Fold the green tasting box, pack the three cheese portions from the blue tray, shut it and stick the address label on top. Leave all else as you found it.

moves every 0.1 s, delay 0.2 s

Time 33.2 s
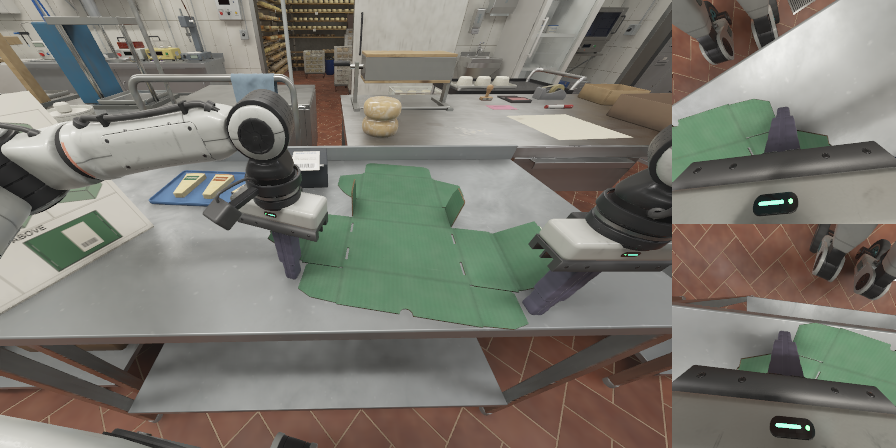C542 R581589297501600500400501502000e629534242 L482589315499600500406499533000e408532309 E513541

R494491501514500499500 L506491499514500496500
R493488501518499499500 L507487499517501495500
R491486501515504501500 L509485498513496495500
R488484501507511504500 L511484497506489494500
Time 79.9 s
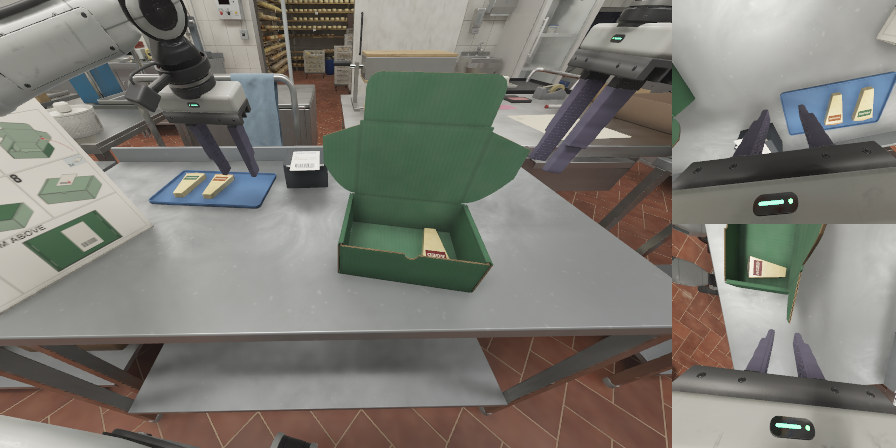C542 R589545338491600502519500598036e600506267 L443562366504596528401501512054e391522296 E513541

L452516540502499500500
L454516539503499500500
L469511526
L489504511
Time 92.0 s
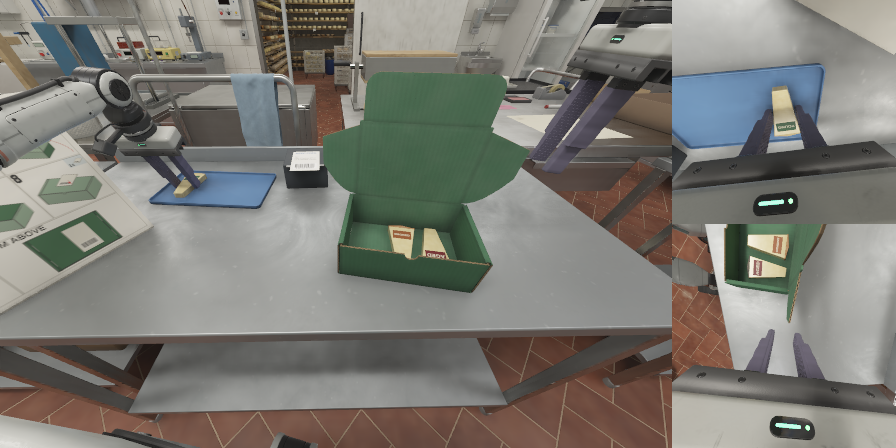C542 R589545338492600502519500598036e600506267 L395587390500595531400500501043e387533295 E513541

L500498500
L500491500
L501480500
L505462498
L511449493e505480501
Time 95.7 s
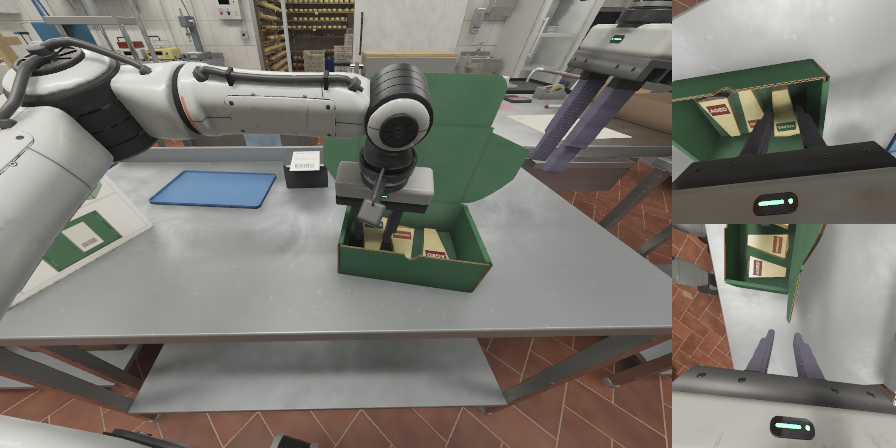C542 R589545338491600502519500598036e600506267 L519584332506595531402500518042e440518313 E513541

L500506500500500500510
hold
hold
L500500500
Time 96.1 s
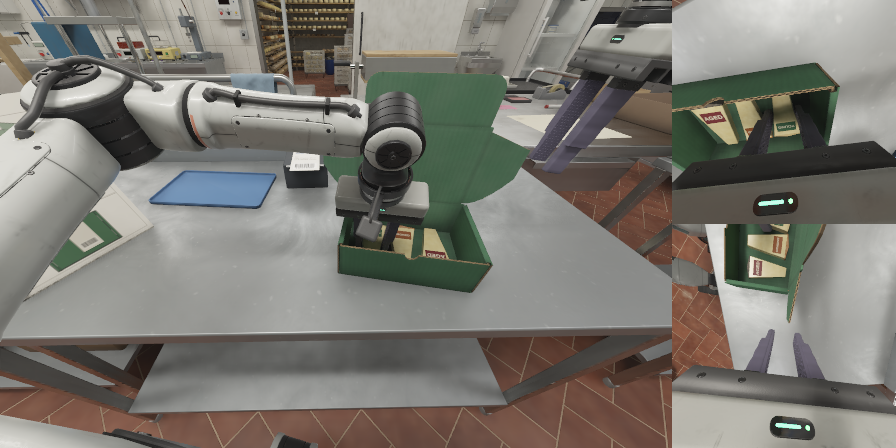C542 R589545338491600502519500598036e600506267 L519587332506595531402500518044e440520313 E513541

L500497500
L500485500
L500470500
L500458500
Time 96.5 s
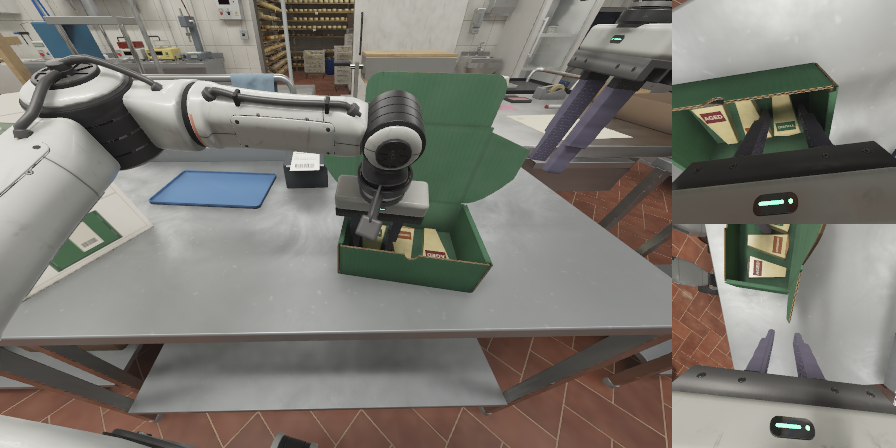C542 R589545338491600502519500598036e600506267 L519584332506595531402500518052e440519313 E513541

L499453500500501501500
L494456502499505501500e496479492
L488462504499510501497
L483472506498519503500
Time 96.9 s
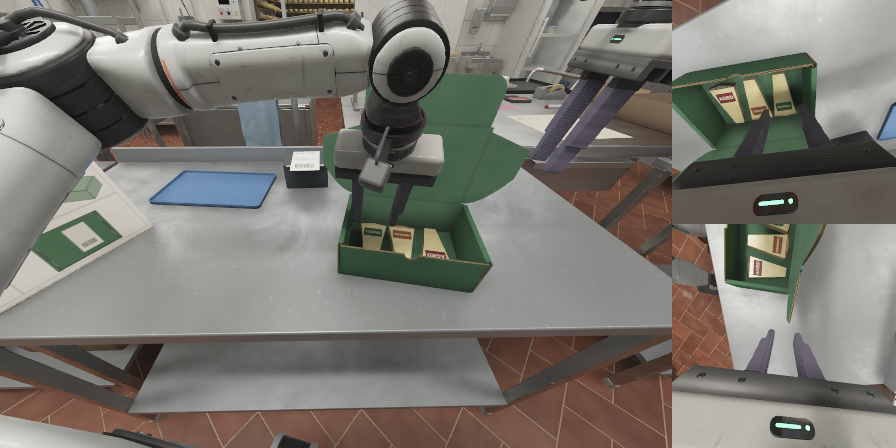C542 R589545338491600502519500598036e600506267 L518565332506595530402500521052e439510310 E513541

L481482507497528504500
L479487509497532505500
L476489509497533505497
L475490509497534505500
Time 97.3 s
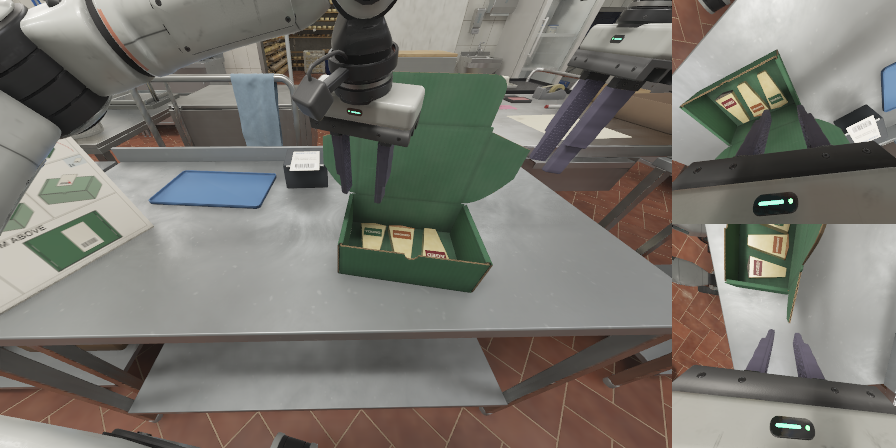C542 R589545338491600502519500598036e600506267 L511556335511596524414497550049e433510310 E513541

L475490510497534505497e483504498
L475490509497533505500
L475490509498533505497
L475491510498533505500e494497497
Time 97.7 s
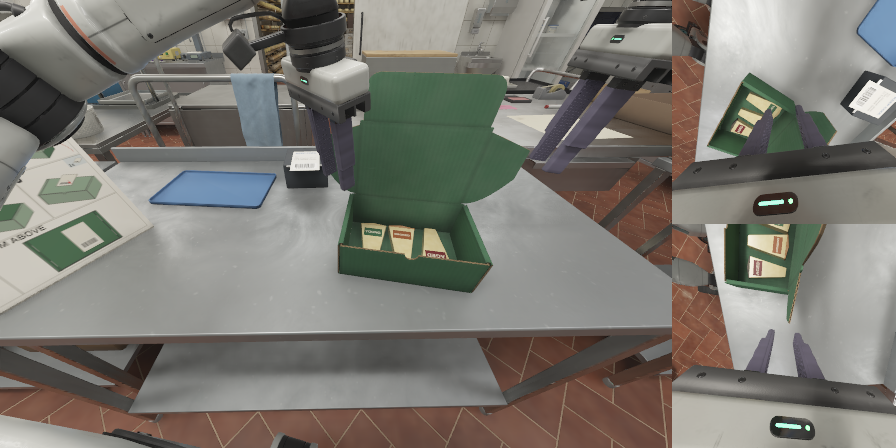C542 R589545338492600502519500598036e600506267 L500552339514598513449496586043e425513309 E513541

L477491511497533505497e498490495
L480491512497532505500e504486495
L484492516498529504500e509485496
L491494530499518502500e520488499
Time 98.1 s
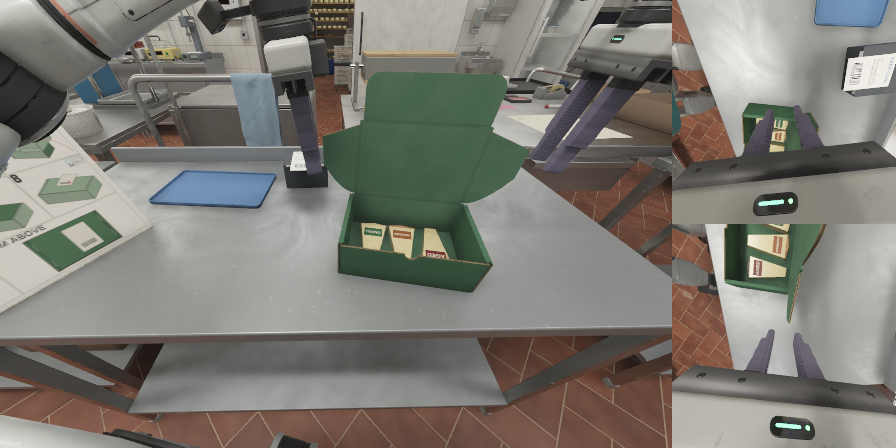C542 R589545338492600502519500598036e600506267 L490548343512599502496498600037e422511308 E513541

L497497540e530494503
L501499528
L501500510501500501497
hold
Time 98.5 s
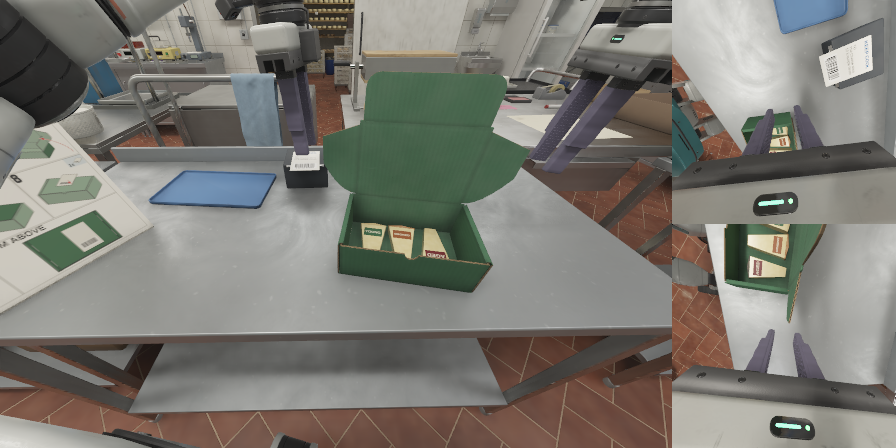C542 R589545338492600502519500598036e600506267 L487545356509600497518501598037e430506308 E513541

hold
hold
hold
hold
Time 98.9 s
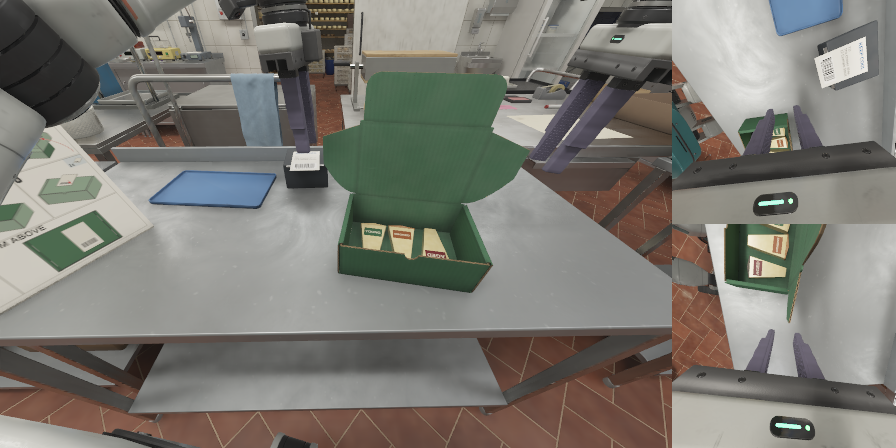C542 R589545338492600502519500598036e600506267 L487545357508600498518501598034e433506308 E513541

hold
R501500503498499500500
R499500505496499501495 L502500500500500500496
R487501506 L514500500498500500500
R475500505 L526500498497500500500
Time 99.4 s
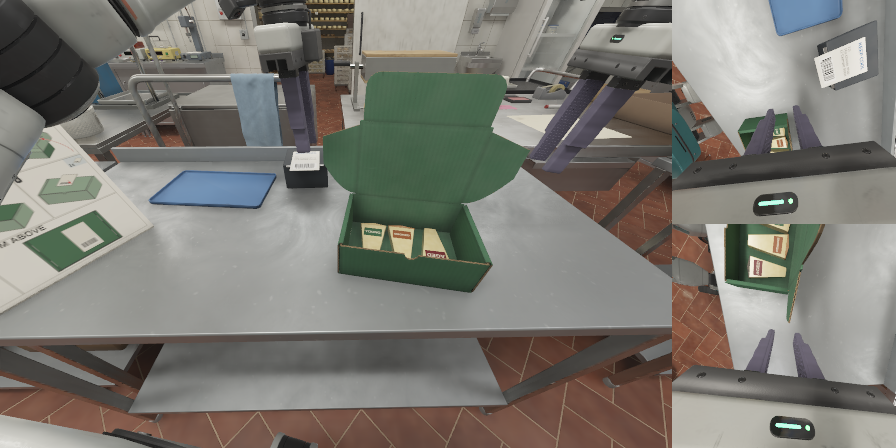C542 R589545338491600501519501598036e598506268 L487545357508600498518500598034e433506308 E513541

R472500504 L530500496498500501500
R475500504500500500470 L525500496499500500470
R485500503 L514501498500500500500
hold
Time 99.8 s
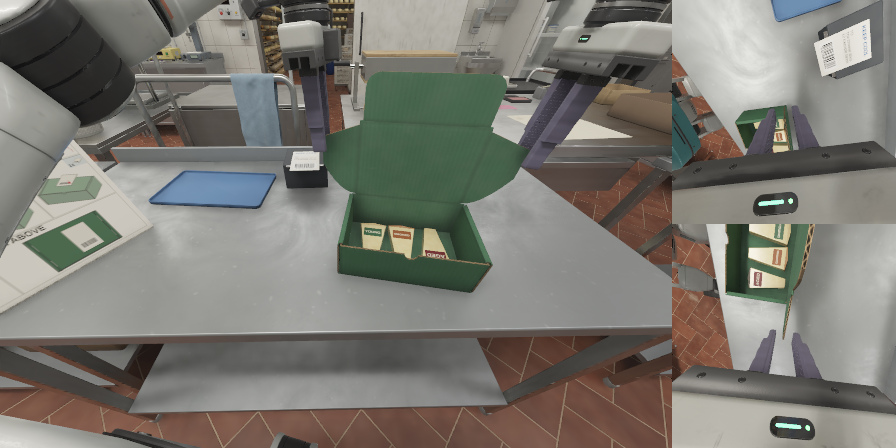C542 R580545340491600498518503598031e592506272 L496545356508600495518504598030e443506308 E513541

hold
R497500499500501501500 L502501498501498500500
R495500495501513500500 L502501494501487500500
R493500490502526500500 L502501489502474500500e479494498
